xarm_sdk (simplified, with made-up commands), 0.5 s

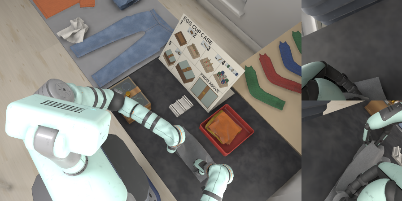R 389 -173 35, 1 -17 -99, 1 99 -17, 0, tips 16 36 103, 17 49 105, 3 47 104. L 379 1 36, 57 29 -77, 61 47 64, 0, tips 13 -37 103, 18 -45 104, 3 -46 105. Base. Camera 87 -229 1228, 24 36 -90, 82 -57 0
right.set_servo_cartesian([388.6, -173.1, 35.2, -170.4, 0.4, 179.6])
right.set_gripper_position(0)
right.move_thumb(15.7, 36.3, 103.1)
right.move_index(17.3, 48.8, 105.2)
right.move_middle(3.1, 46.5, 103.9)
left.set_servo_cartesian([378.8, 0.9, 36.5, 140.3, 4.9, 123.2])
left.set_gripper_position(0)
left.move_thumb(12.8, -37.3, 102.6)
left.move_index(17.8, -45.5, 104.5)
left.move_middle(3.1, -46.1, 104.6)
base.move(0.0, 0.0, 0.0)

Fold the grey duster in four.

right.set_servo_cartesian([384.3, -172.0, 18.9, -178.2, 0.2, 179.3])
right.move_thumb(14.9, 48.9, 98.0)
right.move_index(16.9, 37.6, 100.9)
right.move_middle(3.4, 43.3, 102.4)
left.set_servo_cartesian([373.4, 1.2, 27.7, 140.4, 4.9, 123.2])
left.move_thumb(14.5, -49.5, 97.1)
left.move_index(17.2, -37.3, 101.3)
left.move_middle(3.6, -42.1, 102.4)
base.move(0.0, 0.2, 0.0)
